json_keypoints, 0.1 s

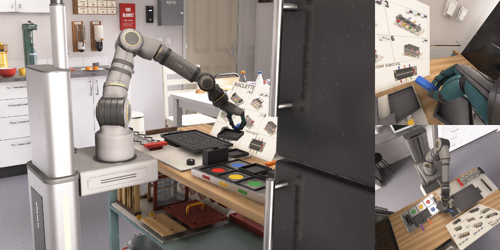R 538 -69 1003, 28 24 -93, 54 -84 -6, 11, tips 14 28 104, 20 51 105, 6 51 105. Base. Camera -612 -1451 1409, 54 81 -22, 83 -56 0
{"arm": {"points": [505.1, -97.9, 1114.4, 530.3, -55.7, 1003.8, 546.7, -81.6, 1002.0], "thumb": [13.7, 27.8, 104.4], "index": [19.8, 51.1, 105.1], "middle": [6.0, 51.3, 104.8]}, "base": [0.0, 0.0, 0.000]}

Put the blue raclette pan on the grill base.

{"arm": {"points": [490.0, -146.2, 1115.7, 526.0, -117.9, 1004.3, 531.6, -137.0, 1003.1], "thumb": [16.0, 45.7, 98.1], "index": [18.4, 42.2, 102.2], "middle": [5.1, 42.5, 100.8]}, "base": [0.1, -0.2, 0.000]}
